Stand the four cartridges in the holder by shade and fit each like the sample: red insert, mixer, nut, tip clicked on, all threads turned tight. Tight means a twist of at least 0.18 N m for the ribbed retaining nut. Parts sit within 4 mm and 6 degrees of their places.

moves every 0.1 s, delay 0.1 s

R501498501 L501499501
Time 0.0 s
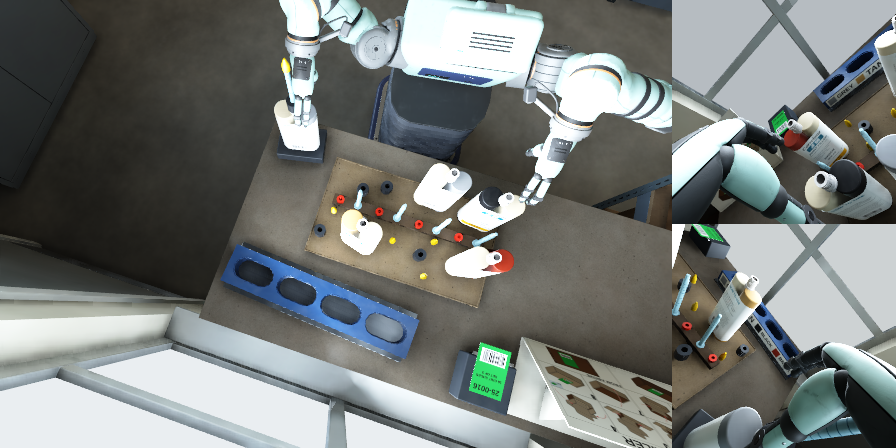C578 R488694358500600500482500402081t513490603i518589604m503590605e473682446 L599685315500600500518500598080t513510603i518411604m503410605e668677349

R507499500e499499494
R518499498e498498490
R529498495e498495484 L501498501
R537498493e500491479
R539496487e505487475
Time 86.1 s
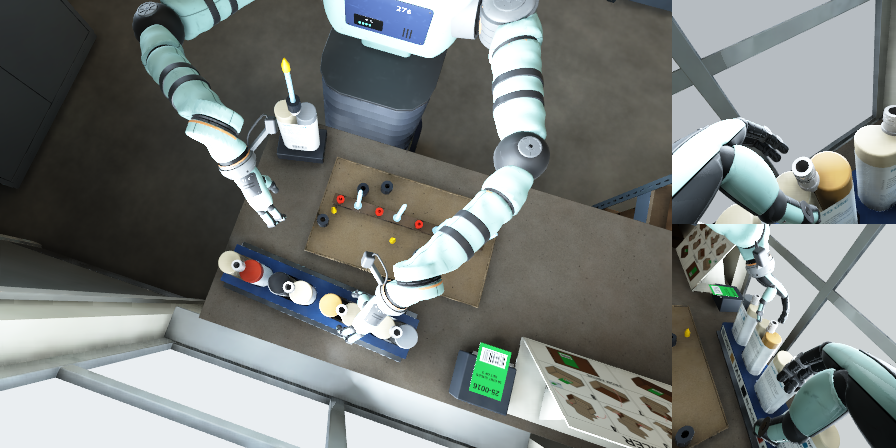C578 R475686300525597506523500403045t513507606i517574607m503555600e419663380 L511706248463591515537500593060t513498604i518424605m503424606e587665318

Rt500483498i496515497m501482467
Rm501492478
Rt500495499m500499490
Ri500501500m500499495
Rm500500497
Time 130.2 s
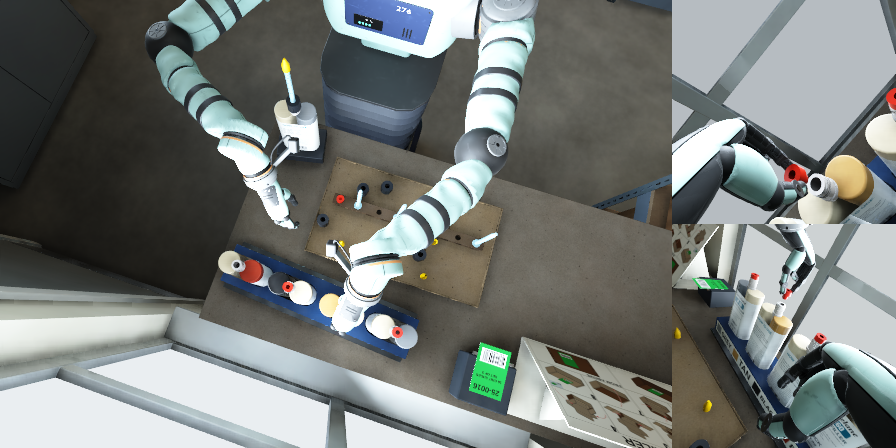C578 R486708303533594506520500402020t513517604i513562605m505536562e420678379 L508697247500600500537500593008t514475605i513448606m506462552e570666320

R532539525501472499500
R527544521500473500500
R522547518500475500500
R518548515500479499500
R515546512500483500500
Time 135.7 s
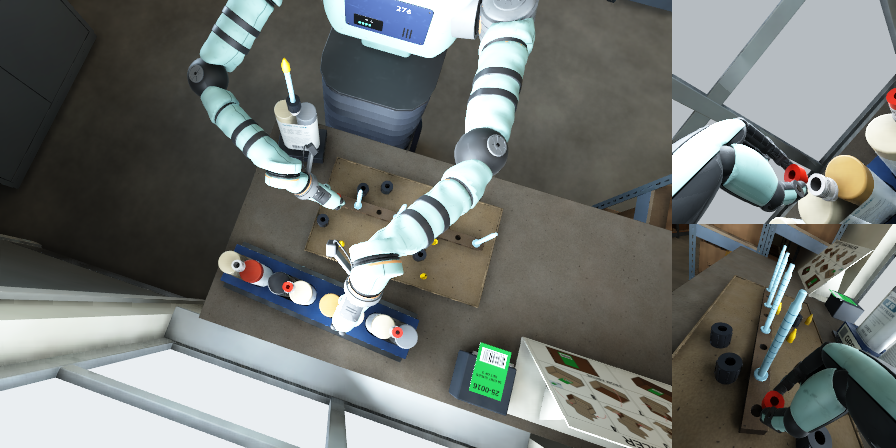C578 R502744318524594524570500429009t513523604i513551606m505538553e427701380 L508697247500600500537500593008t514476604i513448605m506462552e570666320

R470464477500521500500
R468464475500524500500
R467464474500525500500
R467465474500527501500
R468467474500528501500
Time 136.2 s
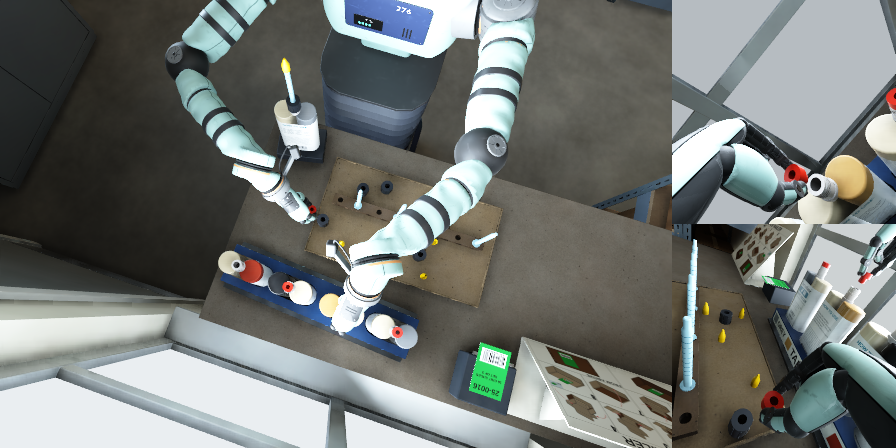C578 R485725303532594512535500406009t513522604i513550606m505537555e421687380 L508697247500600500537500593008t514476604i513448605m506462552e570666320

R468467473499528500500t501506499i501493498
R467467473499528500500t501507498i501492497m500500499
R467468473500527500500t500508498i501491497
R467469473500526501500t500510498i501491497m500500498
R466470472500524501500t501511497i502490496
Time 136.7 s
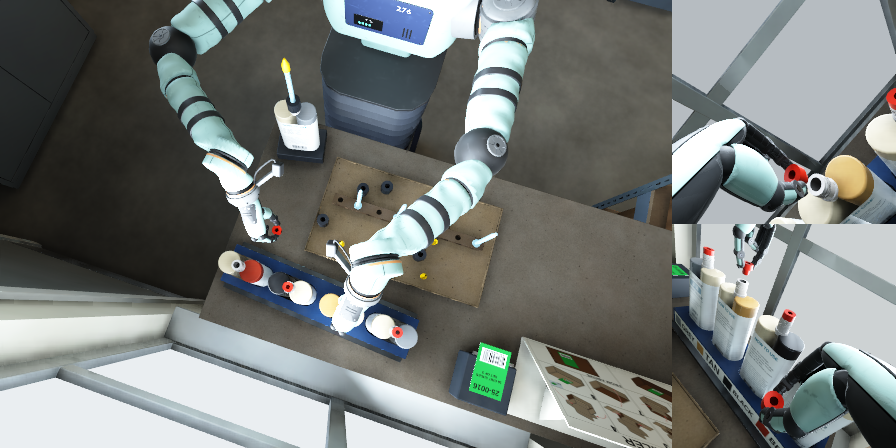C578 R467708287534594495483500401009t513522604i513550605m505537554e421674377 L508697247500600500537500593008t514476604i513448605m506462552e570666320

R466471472499522501500t501511497
R469476474499518501500
R474483478500514501500i501490497
R482493485500509501500
R490502492
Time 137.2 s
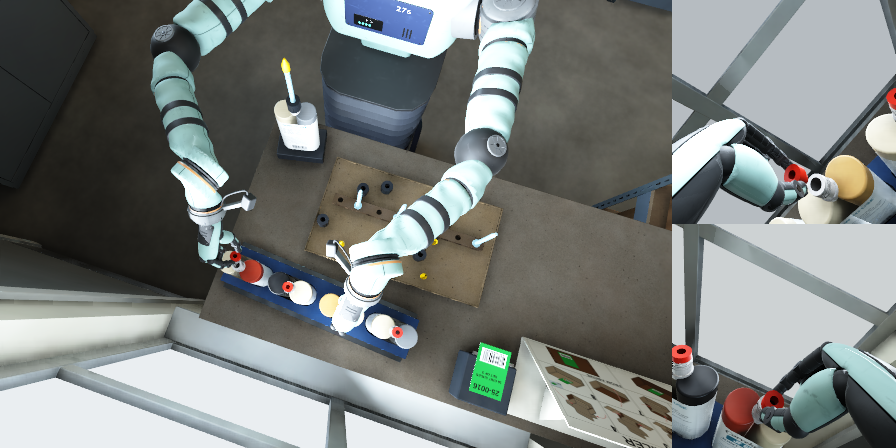C578 R450695272530594483451500413008t513523604i513550605m505537553e428668371 L508697247500600500537500593008t514476604i513448605m506462552e570666320

R497504497499501500500t500508498i501491497
Rt500504499i501494498
R501499502t500503499i501495498m500500501
Ri501495499m500500502
Rt500505499
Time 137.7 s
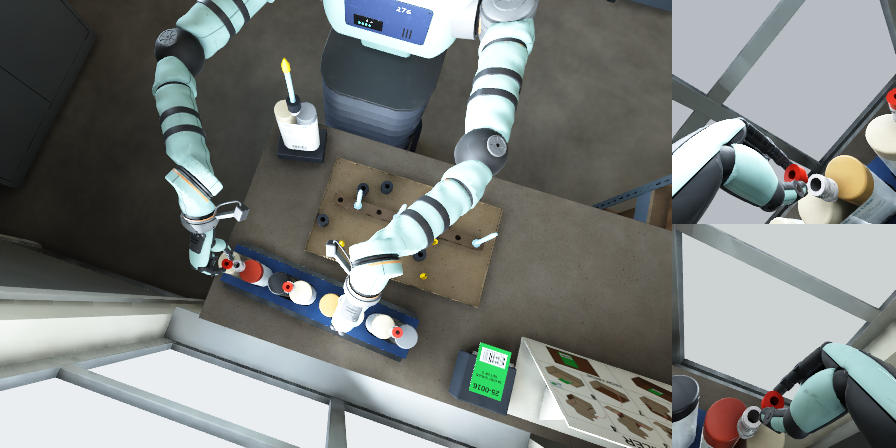C578 R448697271530594482449500414010t513522604i513550605m505537554e428668371 L508697247500600500537500593008t514476604i513448605m506462552e570666320

Rm500500502
hold
hold
R502498502
Lt500489497
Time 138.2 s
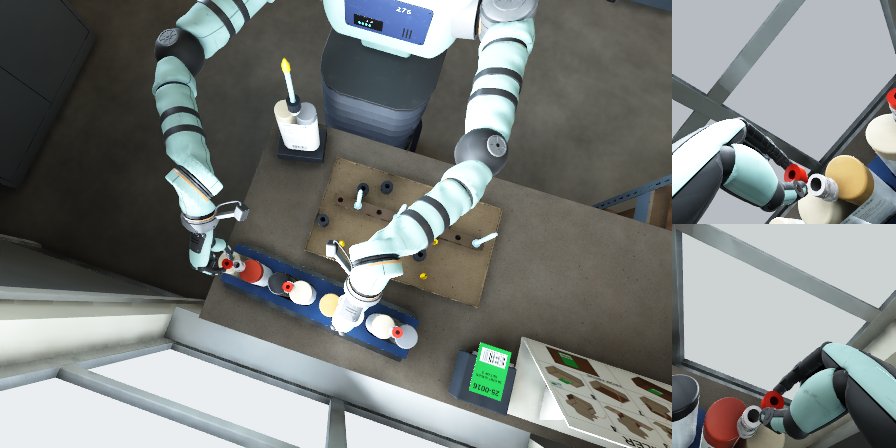C578 R448697271530594482449500414009t513522604i513550606m505537556e428668371 L508697247500600500537500593008t514476604i513448605m506462552e570666320

hold
hold
R504500501501500501500 L501501506
R506500501 L500502508500500499500
R507500501501500501500 L500503506
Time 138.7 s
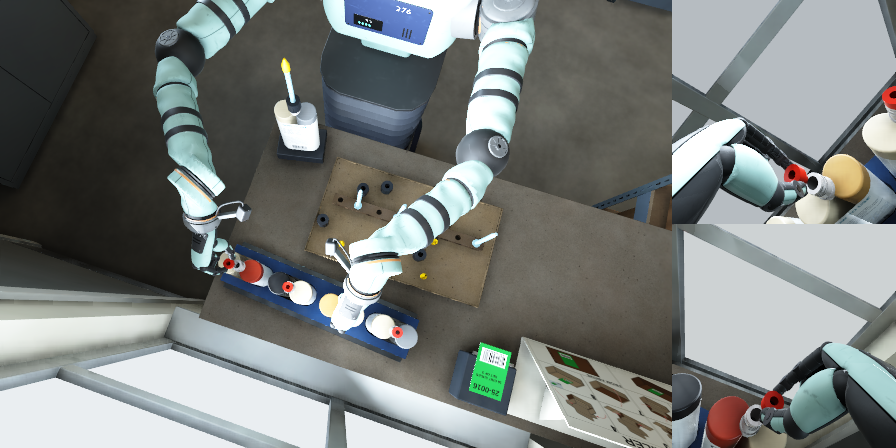C578 R449697271529594483449500414009t513522604i513550606m505537556e429668370 L508698248501600500537500593008t513476604i513448605m506462552e571667320

R507500502502500501500 L500503504
R504502502
R502503501
hold
L501499502
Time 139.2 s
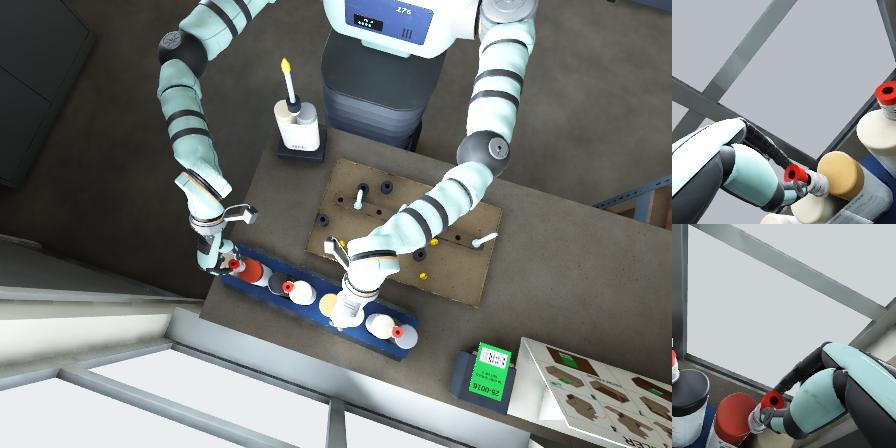C578 R451699271528595485449501414009t513522604i513550606m505537556e430669369 L508700248501600500537500593008t513476604i513448605m506462552e571668319

hold
hold
R501499502
R501500502 L501500501
R501502502 L501502501
R501503501 L501502502
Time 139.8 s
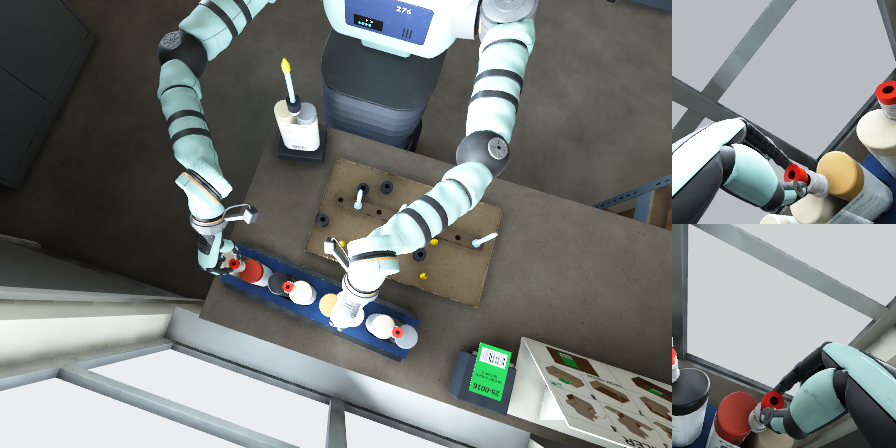C578 R451700271528595485449501414009t513522604i513550606m505537556e429669369 L508700248501600500537500593008t513476604i513448605m506462552e571668320

R501502501 L502501502
hold
hold
hold
R500500502 L501500502
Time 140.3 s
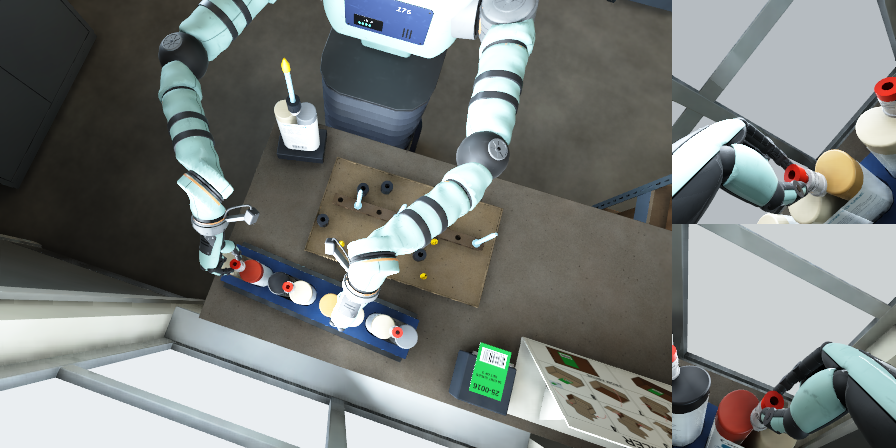C578 R451701271528595485449501414009t513522604i513550606m505537556e429670369 L508701248501600500537500593008t513476604i513448605m506462552e571669319

R500502502 L501502502
R501502501 L501503502
R502501501 L501502502
R501500501
hold
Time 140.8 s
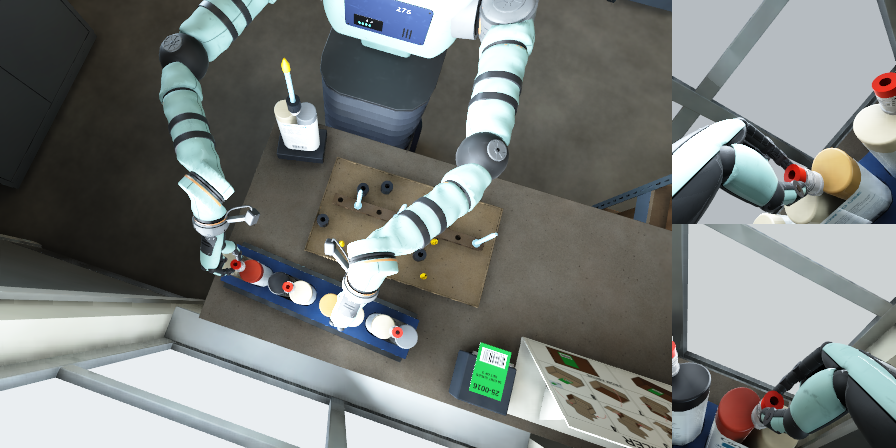C578 R451703271528595485449501414009t513522604i513550606m505537556e429670369 L508703248501600500537500593008t513476604i513448605m506462552e571669319

R501498502
hold
hold
Re501490500
Re501479500
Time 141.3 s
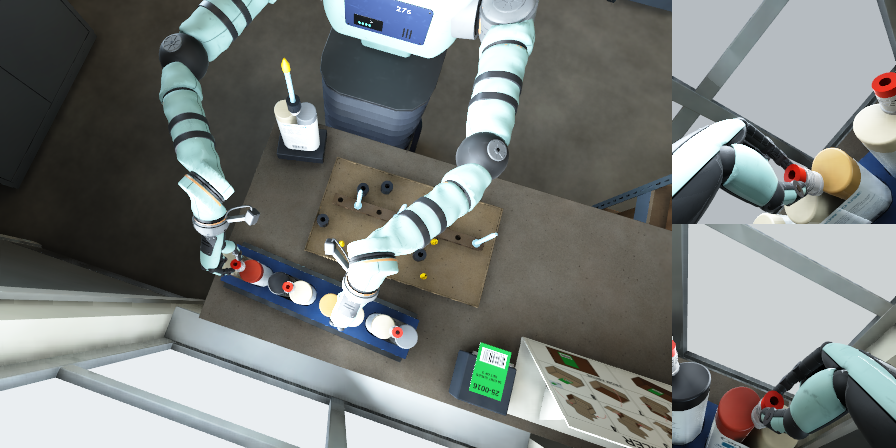C578 R451703271528595485449501414009t513522604i513550606m505537556e429669370 L508703248501600500537500593008t513476604i513448605m506462552e571669319

Rt501505499e503475499
Re505476498
Re507477497
Re508478498
Re510478497
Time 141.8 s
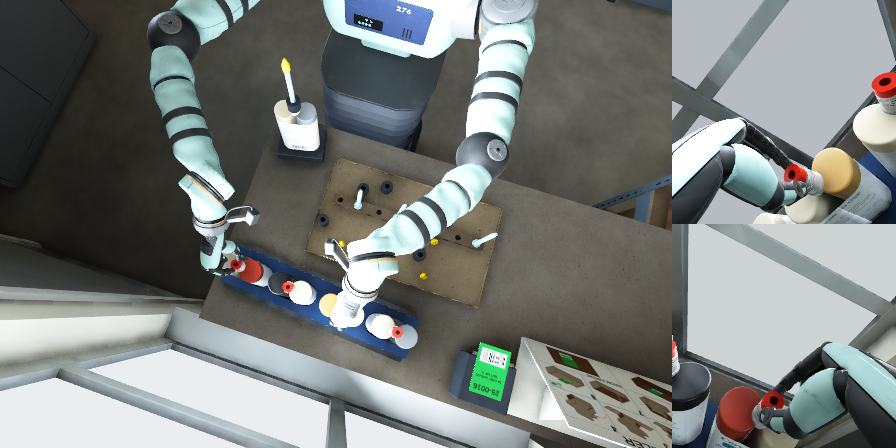C578 R451703271528595485449501414009t514522604i513550606m505537556e430655370 L508703248501600500537500593008t513476604i513448605m506462552e571669319

hold
Re505496498
hold
hold
hold
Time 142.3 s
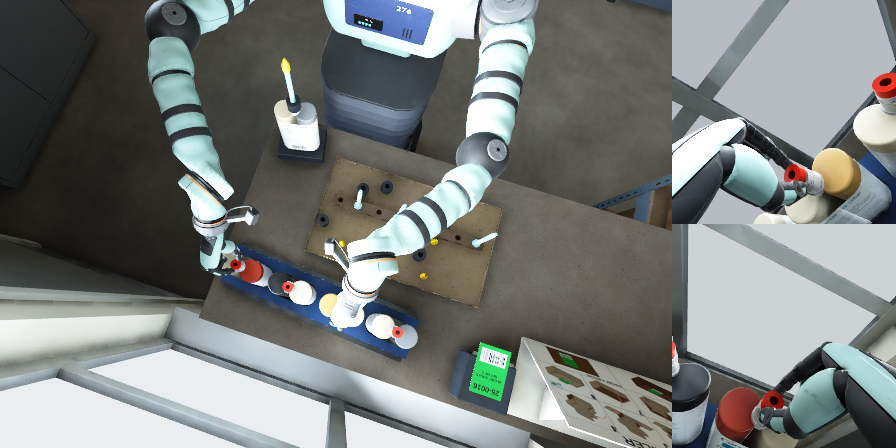C578 R451703271529595485449501414009t514522604i513550606m505537556e432650370 L508703248501600500537500593008t513476604i513448605m506462552e571669320

Rt500504500i500496499 Lt499491498i501508498
Rt500501500i500498500 Lt500497499i501503499
Rt500499500i500501500 Lt500501500i500499500
hold
Rt500498500i500502500 L501499502500499500500t501502500i500499500
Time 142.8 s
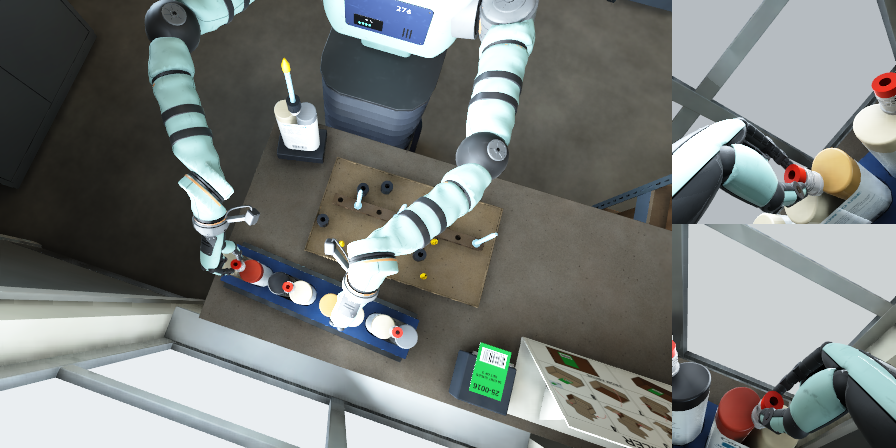C578 R451703271528595485449501414011t513521604i513551606m505537556e432650370 L508703248501600500537500593010t513477604i513446606m506462552e571669320

R500497502t500498500i500503500 L501497502t500502500i500498500
R498490503t500495500i500506500m500500501 L501486502t500505500i500494500m500500501
R496482505i500508499m500499503 L502475503500501500500i500494500m500501505
R498480506t500498500m500499503 L504470505500500501500
R500483508500499499500t499501500m500500504 L509470508500499502500m500500505
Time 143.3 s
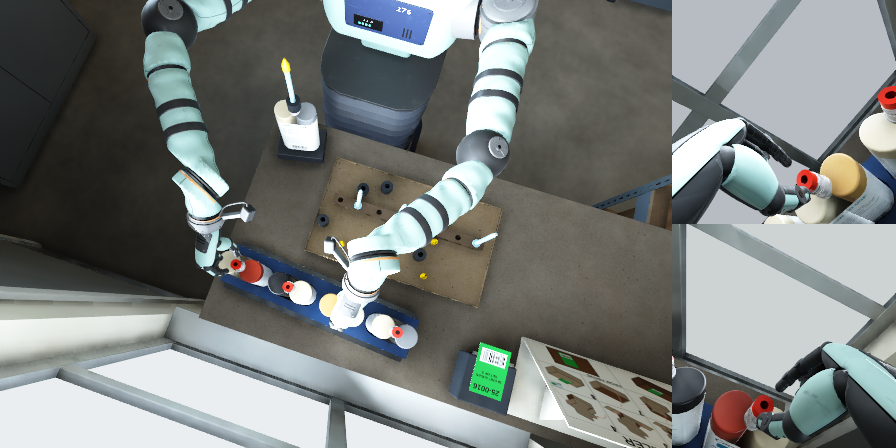C578 R450697272528595485449501414019t513516604i513559605m505536558e431648372 L508694249501600500537500593017t513482604i513440606m506463556e571665320

R507491510500497499500m500500503 L518482513500499503500m499500505
R517500513500494499500m500500503 L528495518501498504500m499500505e543504493
R526509517500490498500t500501500 L538504525502496506500m500500502
R533515520500485496500 L545509530502495508500m500500502
R535518521500482496500 L548511532503495509500
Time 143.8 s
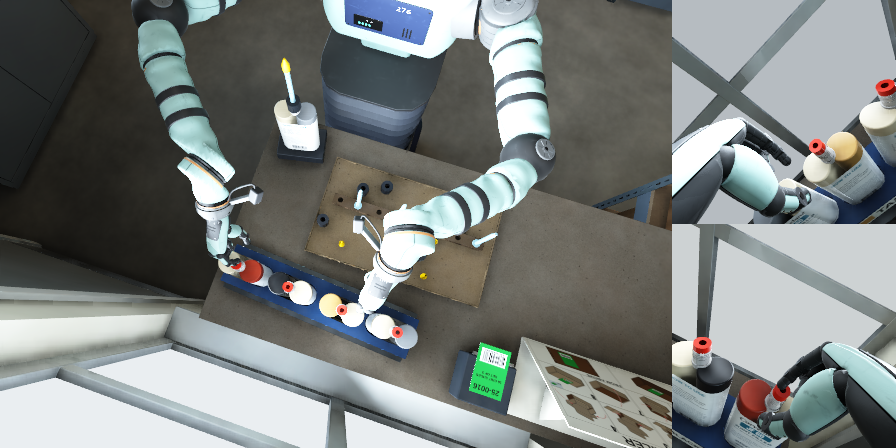C578 R460699280534593490464503407018t513518604i513561605m505536562e426648376 L524692259491600500531503595018t513482604i513439606m505463561e598668318

R535520522501480495500 L548511533503495509500
R534521522501478494500 L547512533503495509500
R534522520500477494500e496523498 L546513532504494510500
R534523520500476494500 L547514532504494511500
R535523520501476494500 L547516532503494511500
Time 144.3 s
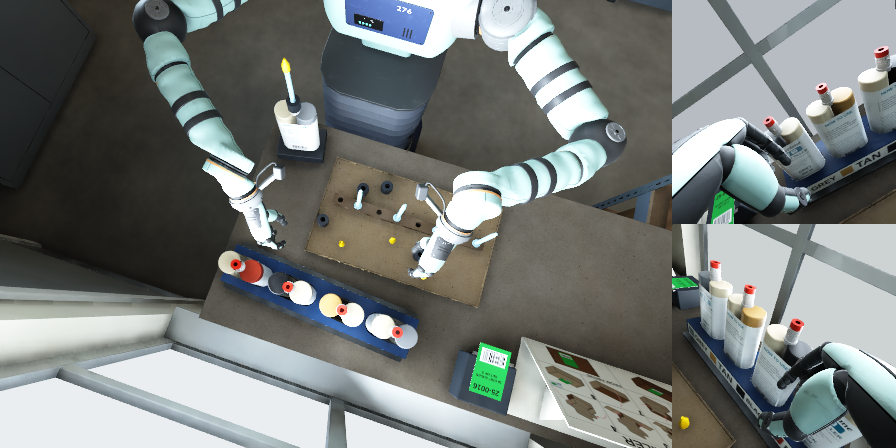C578 R479711291543590506504505400018t513518604i513561605m505536562e423658376 L549699277472596502520504598018t513482604i513439606m505463562e632672332

R535523520501476494500 L546519531503494510500
R534523519500476494500 L544522530503494510500
R533524519500477494500 L541527528503494510500
R533524519500478494500 L538531527503494509500
R533524519500479495500 L533537525503495509500
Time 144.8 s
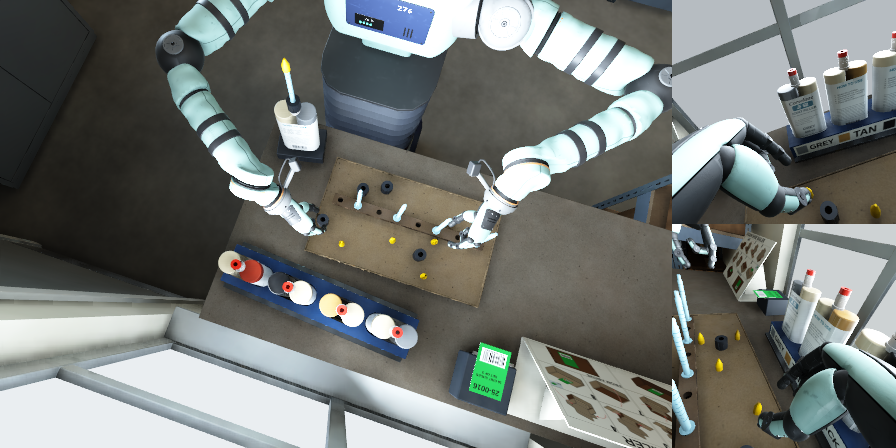C578 R496723301545586525543504410018t513518604i513561605m505536562e426673373 L569711291456590501509503600018t513482604i513439606m505463562e652666352

R532524519500481496500 L527541522502496508500
R529524518501484496500 L518544518502496507500
R526522516500488497500 L509545514502497505500
R519518513500492498500 L499537508501498503500
R512513510500495499500 L493525505500498502500
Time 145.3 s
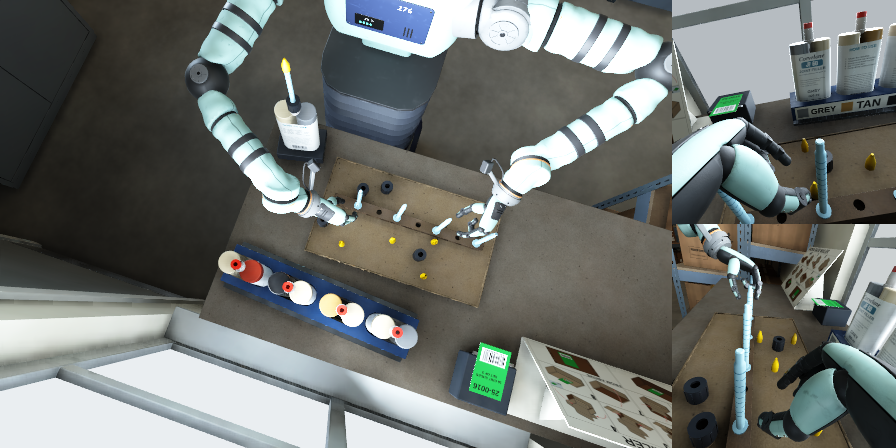C578 R513737311541582540569500428018t513518604i513561605m505536562e435690369 L579736301443582501501500600018t513482604i513439606m505463562e659670363

R505507506 L494512503500499501500
hold
hold
hold
hold
hold
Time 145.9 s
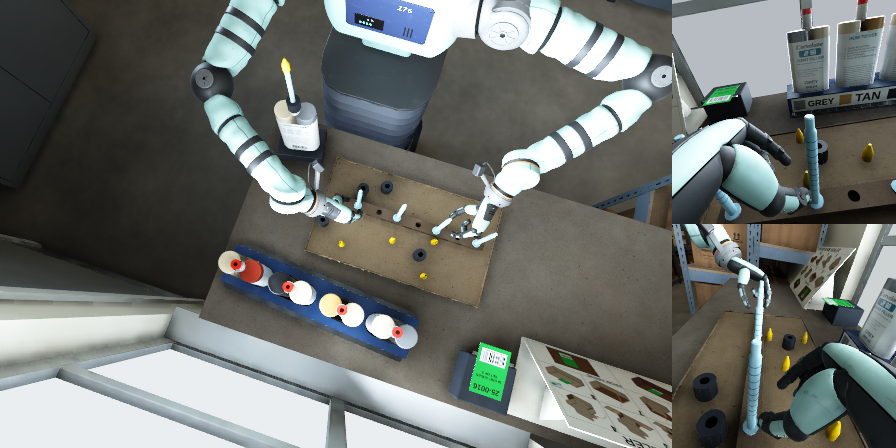C578 R514740313541582540571500429018t513518604i513561605m505536562e436692368 L577740301443582500500500600018t513482604i513439606m505463562e659675363

L499498501
R498498502 L498498500
hold
hold
hold
R503505505t500505500i499496500 L496504502t500495500i500505500
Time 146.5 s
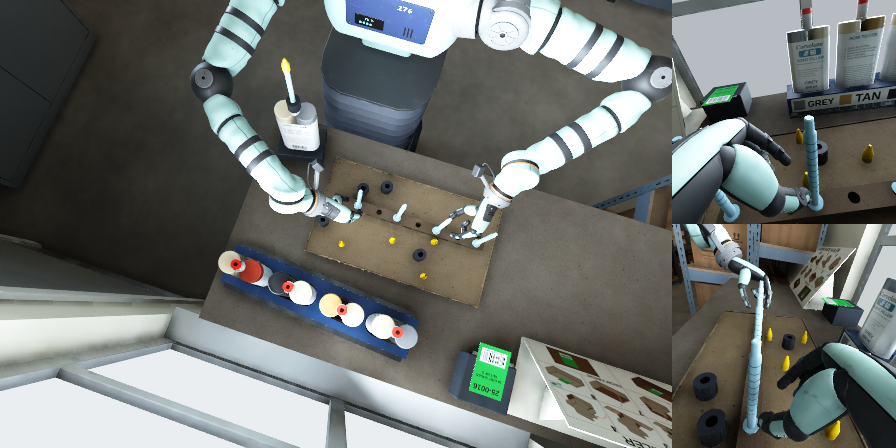C578 R514740313541582540571500429018t513518604i513561605m505536562e436692369 L577740301443582500500500600018t513482604i513439606m505463562e659675363

R506512508500499500500e503505499 L491511503t500496499i500506499
R507513509i500496500 L490513502t500498500i500503500
R507512508 L490512501i500502500
R506510508t501506499i501494499m500500498 L492509501t500496500i501505499m500500499
R504507506t500501500i500499500m500501500 L494506502t499500500i500501500m500501500
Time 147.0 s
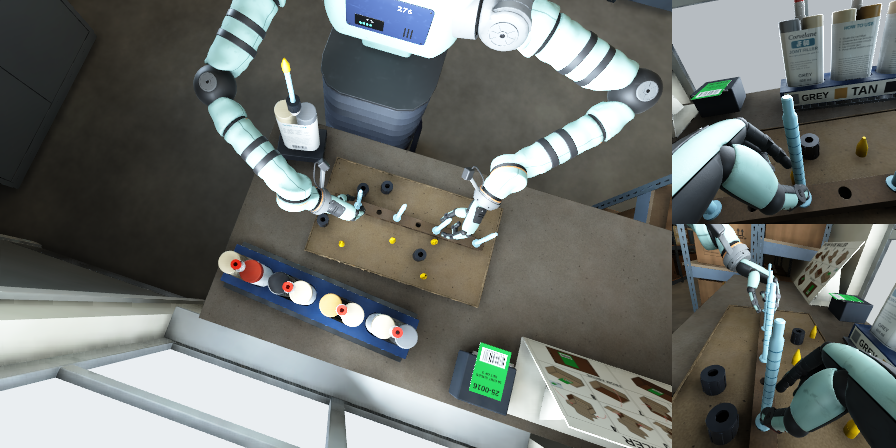C578 R518747316540582541571500430009t513524604i513555605m505536562e437695369 L572747301443582500500500600011t513478604i513445605m505463562e657686361

Rt500504499i500496499m500500499 L496502502t499499500m500500501
Rt499498501i499502501m500500501 Lm500500501
Lt500499500
hold
Rt500503500i500497500 Lt500497500i500503500
R499499502t500507500i500494500 L500499501t500495500i500506500
